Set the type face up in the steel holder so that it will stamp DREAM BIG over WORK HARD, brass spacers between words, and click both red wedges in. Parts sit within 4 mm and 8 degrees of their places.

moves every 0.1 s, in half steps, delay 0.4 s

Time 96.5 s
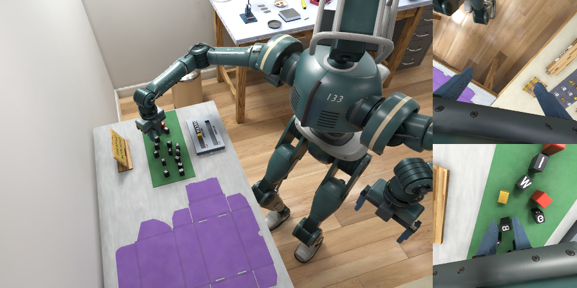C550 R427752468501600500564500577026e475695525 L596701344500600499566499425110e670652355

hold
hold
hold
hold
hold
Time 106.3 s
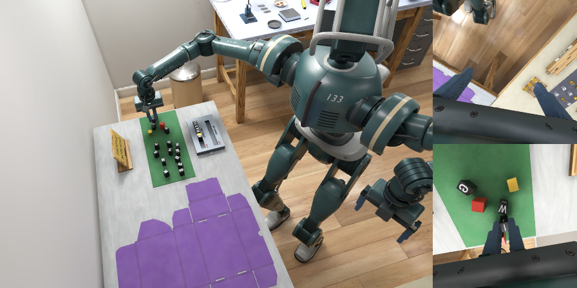C550 R420752493500600500405500469013e481689538 L596701344500600499566499425110e670652355

R500504500
hold
hold
hold
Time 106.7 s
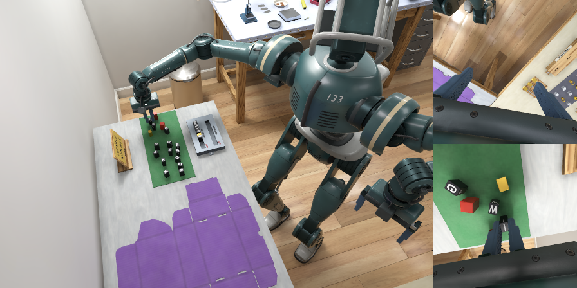C550 R417753493500600500405500470013e479690535 L596701344500600499566499425110e670652355

R500500500500500500510
hold
hold
hold
hold
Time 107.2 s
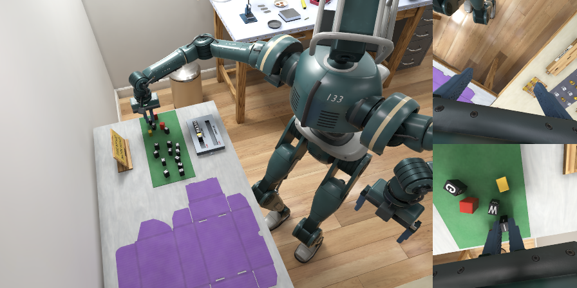C550 R417753493500600500405500470013e479690535 L596701344500600499566499425110e670652355

hold
R502474501
R502450501
R500458500500510500500
R498482499500522500500
R498496499498538499500e498494499
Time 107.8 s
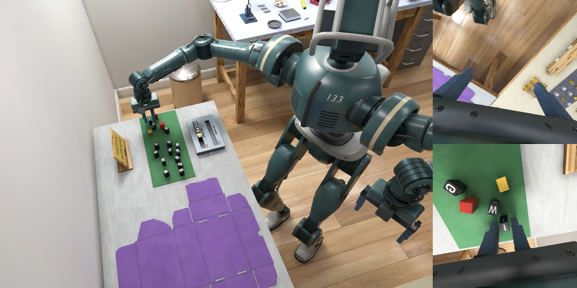C550 R417753493501600500405501470023e479690535 L596701344500600499566499425110e670652355

R498498499500554500500
R498498499500570500500
R498502499500580500500
R498502499500584500500
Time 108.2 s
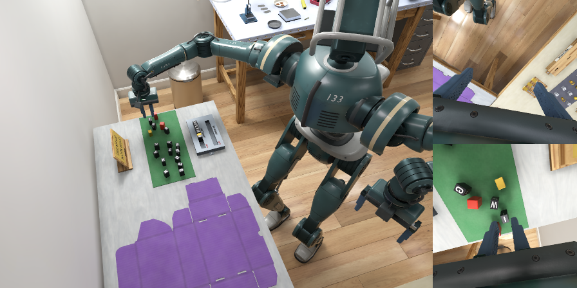C550 R417745493500600500402500481023e479688536 L596701344500600499566499425110e670652355

R496500498500584500500
R496500498500584500500
R498500499500582500500
R498500499500574500500
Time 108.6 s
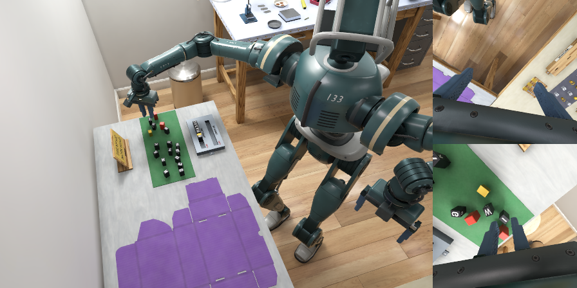C550 R417745493501600500406501534023e479688535 L596701344500600499566499425110e670652355

R498500499500560500500
R498504499500542500500
R500508500500526500500
R500506500
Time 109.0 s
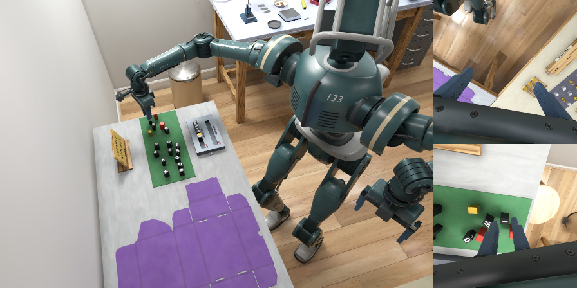C550 R416745492501600499444501583023e479689535 L596701344500600499566499425110e670652355

hold
hold
R500512500
R500524500
